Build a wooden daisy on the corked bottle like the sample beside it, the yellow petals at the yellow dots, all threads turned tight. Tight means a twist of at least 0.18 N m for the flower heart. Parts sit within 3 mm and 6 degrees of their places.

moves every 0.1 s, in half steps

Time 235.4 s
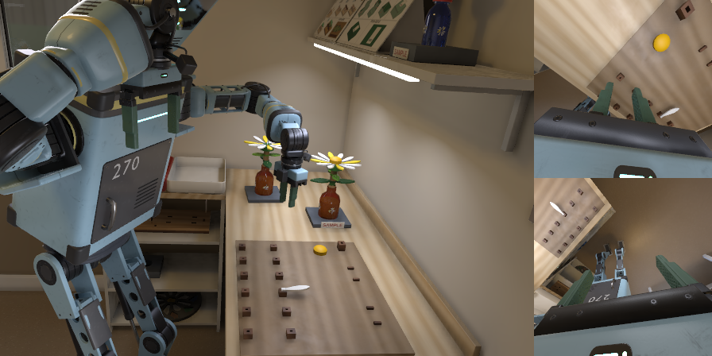C521 R454555429500600500463500407110e418537371 L529639546500600501558501419034e496567617

L519542382498530501500
L520544384498530501500
L522544383499530498500
L521544381499530498500e550522387
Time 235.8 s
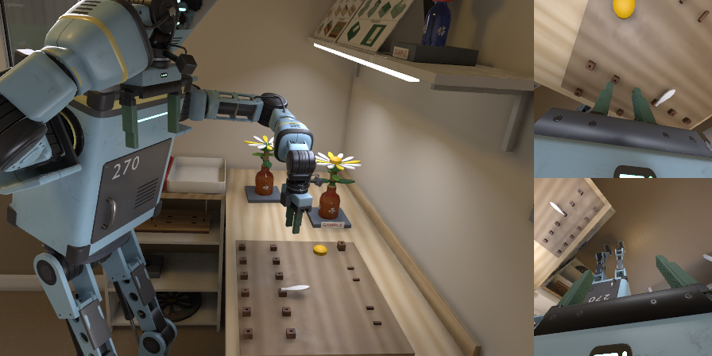C521 R454555429500600500463500407110e418537371 L533649521500600501538501408034e510573595

L521544381499528498500e541522383
L522544383499528498500e529528383
L519546389500528500500e518532385
L520544391498528501500e509532388
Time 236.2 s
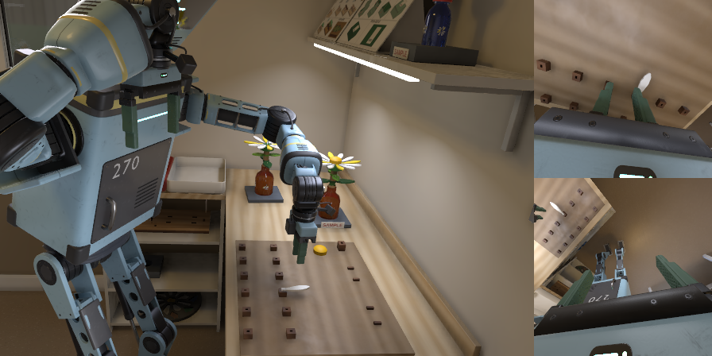C521 R454555429500600500463500407110e418537371 L537658496500600501518501402034e517578569

L515546415497522499500e500532409
L511548447499514498500
L506536475
L503522494
